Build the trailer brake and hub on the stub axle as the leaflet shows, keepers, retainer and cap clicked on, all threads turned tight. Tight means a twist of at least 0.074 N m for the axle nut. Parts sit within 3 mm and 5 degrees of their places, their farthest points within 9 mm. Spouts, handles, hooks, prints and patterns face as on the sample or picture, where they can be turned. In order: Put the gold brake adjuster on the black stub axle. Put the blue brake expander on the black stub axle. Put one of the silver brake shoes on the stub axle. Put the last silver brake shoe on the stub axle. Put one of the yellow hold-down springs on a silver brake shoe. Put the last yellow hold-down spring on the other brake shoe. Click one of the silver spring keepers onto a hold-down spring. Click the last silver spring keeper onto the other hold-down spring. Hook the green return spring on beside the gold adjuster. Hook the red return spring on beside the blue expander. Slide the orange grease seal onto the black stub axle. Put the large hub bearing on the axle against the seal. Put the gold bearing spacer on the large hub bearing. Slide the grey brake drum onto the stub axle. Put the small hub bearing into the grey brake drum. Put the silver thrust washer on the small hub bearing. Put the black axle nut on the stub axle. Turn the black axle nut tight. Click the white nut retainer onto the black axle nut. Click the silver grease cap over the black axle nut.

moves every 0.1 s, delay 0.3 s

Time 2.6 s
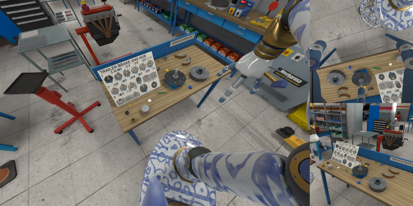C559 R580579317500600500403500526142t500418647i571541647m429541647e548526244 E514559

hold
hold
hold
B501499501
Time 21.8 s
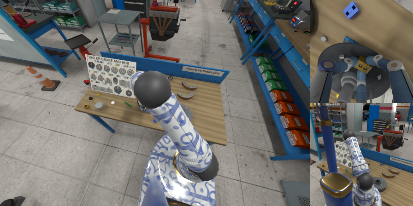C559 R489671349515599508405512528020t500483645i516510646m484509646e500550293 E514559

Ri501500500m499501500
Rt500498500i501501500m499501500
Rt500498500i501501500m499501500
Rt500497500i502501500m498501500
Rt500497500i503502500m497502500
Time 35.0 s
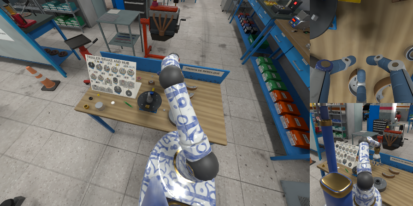C559 R535664397498600500562501578024t500480645i517510645m483510645e518570323 E514559

R552510511500496500500
R552510509500496499500
R551511508501496499500
R548511507501497500500
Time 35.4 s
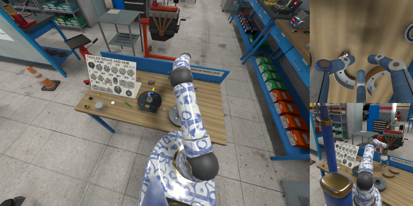C559 R557668403499600500558501582030t500477646i520511646m480511646e530578330 E514559

R538512506500498500500
R525513504500498499500
R511509502501499499500
R503503500
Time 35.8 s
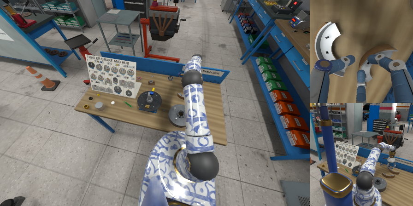C559 R577673406499600500554501584030t500477646i520511647m480511646e545586334 E514559

hold
hold
R500500500
hold
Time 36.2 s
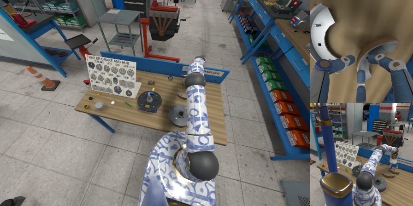C559 R582676407500600500553500585030t500477646i520511647m480511646e550591335 E514559

R501504501
R501511503
R501516503500501500500
R500517501
R500512500
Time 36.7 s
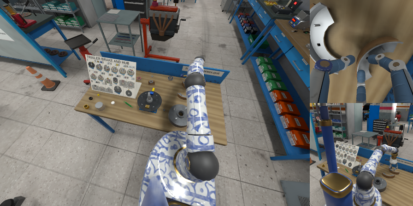C559 R582677407500600500553500585030t500477646i520511647m480511646e550591335 E514559

R500506500
hold
hold
Rt500504500i496498500m504498500
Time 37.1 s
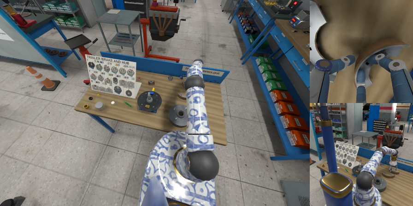C559 R582683407500600500553500585030t500477646i520511647m480511646e551596336 E514559

hold
Ri496498500
Rt500504500i496498500m504498500
Rt500504500i496498500m504498500
Ri496498500
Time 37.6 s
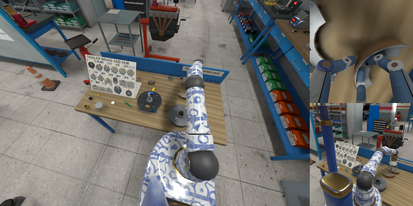C559 R582683408500600500553500585024t500480646i517510647m482510646e551596336 E514559

Rt500504500i495497500m504498500
Rt500504500i495497500m504498500
Rt500500501i495497500m504498500
Rt500498500i495497500m504497500
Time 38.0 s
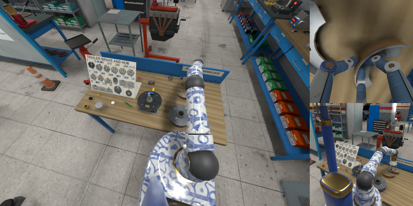C559 R582683408500600500553500585015t500484646i513508647m486508646e551596336 E514559

Ri495497500m504497500
Ri494496499m505497499
Rm505497500
Rm505497500
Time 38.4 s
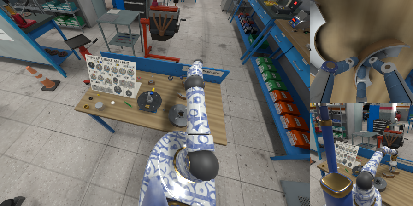C559 R582683408500600500553500585009t500484647i509505647m490506647e551596336 E514559

Rt500512495i485491490m514492491
Rt500523487i472484476m526485477
Rt500531480i464480463m534481464
Rm533482466
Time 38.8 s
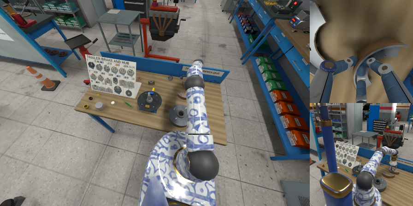C559 R582683408500600500553500585005t500483647i507503648m493504648e551596336 E514559

Rm531482468
hold
hold
hold
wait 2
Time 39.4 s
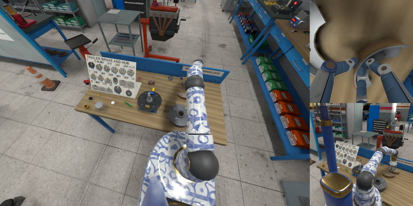C559 R582683408500600500553500585000t500487645i504502646m497502645e551596336 E514559

hold
R498485499
R494471498500501500500
R480466492500506500500e477470494
R465469486500512500500
R454470483500515500500
R452471482500516500500i466480465
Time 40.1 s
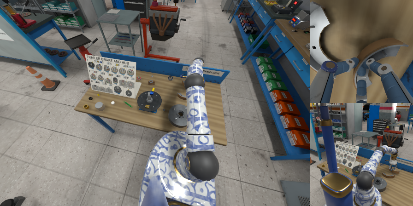C559 R581677407500600500554500584000t500487645i504502646m497502645e550592335 E514559

R453472482500516500500
R452473482499516500500
R452472482499516500500
R452472482499516500500
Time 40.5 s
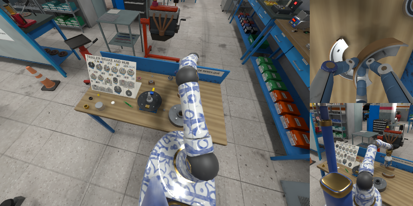C559 R564665401500600501569500573000t500487645i504502646m497502645e534576330 E514559

R452472482500516500500e468481475
R452473482500516500500e469484475
R452473482500516500500
R452474482499515500500
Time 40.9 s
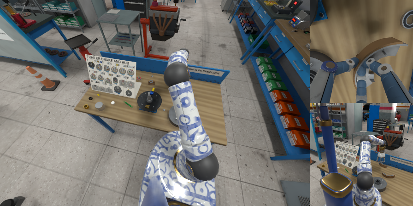C559 R544654394500600500584500555000t500487645i504502646m497503645e521565320 E514559

R451475482500515500500
R451477482500516500500
R450479481500516500500
R449481482500516500500
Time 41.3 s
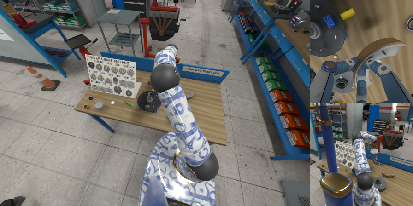C559 R524643387500600500594500535000t500487645i504502646m497503645e509558310 E514559

R447486482500515500500
R447492482500515500500e477506482
R448504483500516501500
R452517485500516501500
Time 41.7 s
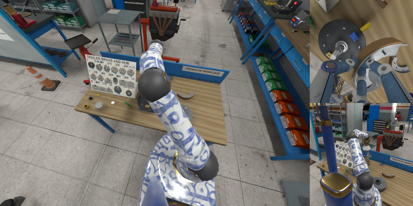C559 R503635379500600501599500512000t500487645i504502646m497503645e500555299 E514559

R463531489500515500500
R475540493500514500500
R486540496500511501500
R495534498500507501500
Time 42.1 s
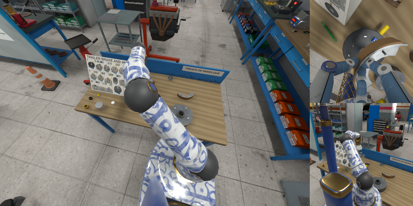C559 R482636373500600500599500490000t500487645i504502646m497503645e491559293 E514559

R500528499
R501525499
R500515500500500500500
hold
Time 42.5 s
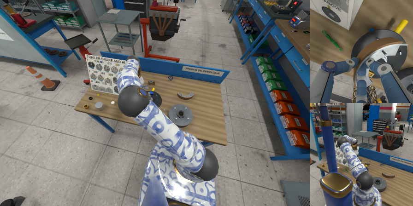C559 R474652371500600500597500474000t500487645i504502646m497503645e485566293 E514559

hold
hold
R500499499500501498500
R499502498500502494500e490511496
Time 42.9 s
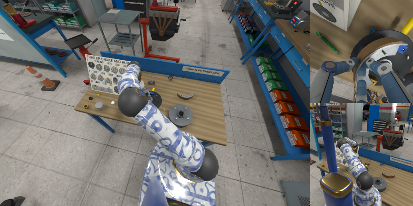C559 R474659371500600500596500473000t500487645i504502646m497503645e484569295 E514559

R498504498500502492500
R499505498
R501505499500500498500
R501504500
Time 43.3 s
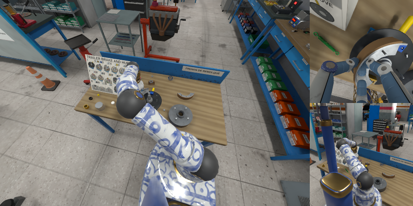C559 R474660370505600500596495472000t500487645i504502646m497503645e483571294 E514559

R500504500
R500505500
R500505500
R500505500
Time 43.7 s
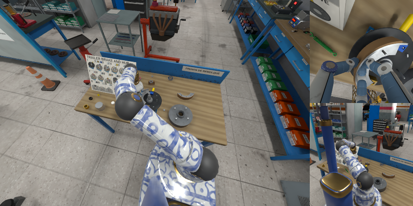C559 R474662370508600499595492471000t500487645i504502646m497503645e481574294 E514559

R500505500
R500505499
R500504499
R500504500
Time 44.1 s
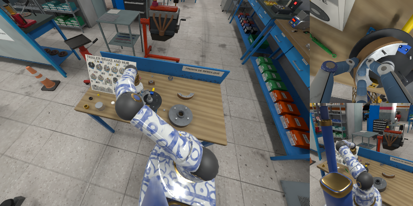C559 R474665370508600500595492471000t500487645i504502646m497503645e480575294 E514559

R500504500
hold
hold
hold
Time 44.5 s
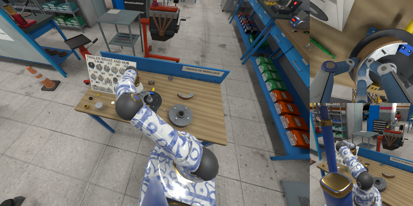C559 R474667370508600499595492471000t500487645i504502646m497503645e480576295 E514559

R501499500
R501498500t500527482m530481469
Rt500519488i476486477m521486480
R500498500t500503497i497498493m501498495
Rt500492501i514508500m485507501
Rt500490502i516509501m483508502
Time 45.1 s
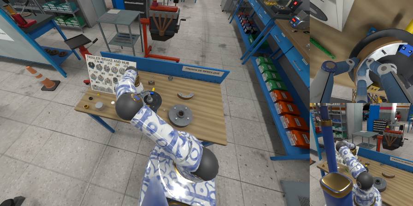C559 R474667370508600499595492471000t500487645i504502646m497503645e480576295 E514559

Rt500489503
Rt500495501m491504502
Rt500499500m497502501
Ri501500500
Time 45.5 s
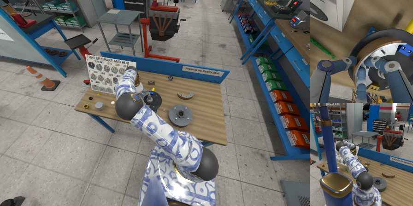C559 R474667370508600499595492471021t500479646i515509646m485509645e480576295 E514559

Rt500501500
hold
R500498500
R500497500
R500494500
R500492500
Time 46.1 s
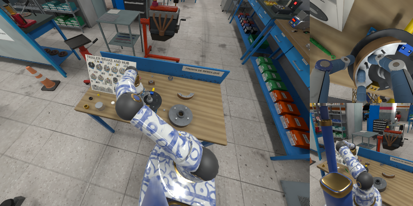C559 R474667370508600499595492471030t500477647i520511646m480512646e480576295 E514559

R500494499
hold
hold
hold
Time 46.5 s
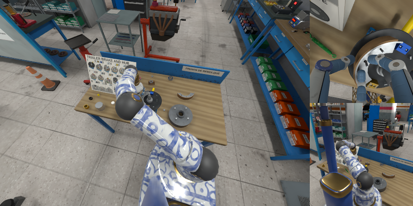C559 R474664370508600500595492471030t500477647i520511646m480512647e480575294 E514559

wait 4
R500496500
R500491500
R501482501500498500500
R502474502500495500500
R505467505499489500500
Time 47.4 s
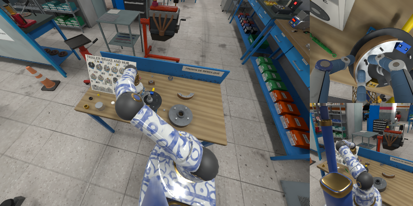C559 R474664370508600499595492471030t500477647i520511646m480512647e480574294 E514559

R509465509498484501500
R516468515498482501500
R523474518499482501500
R530486515499481501500e514492511
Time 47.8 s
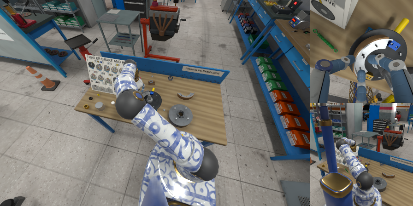C559 R475654371508600500597492479030t500477647i520511646m480512647e483569294 E514559

R537496511498481500500
R540504507498481500500
R541508505499481501500
R541510502499481501500
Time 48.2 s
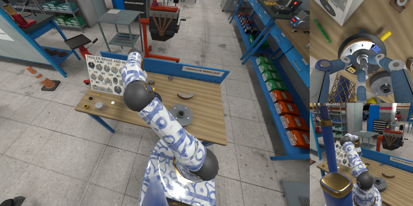C559 R484644377506600500600494506030t500477647i520511646m480512647e490564298 E514559

R540511501499481500500
R539512501499481500500
R539513500499481500500
R539513499499481501500
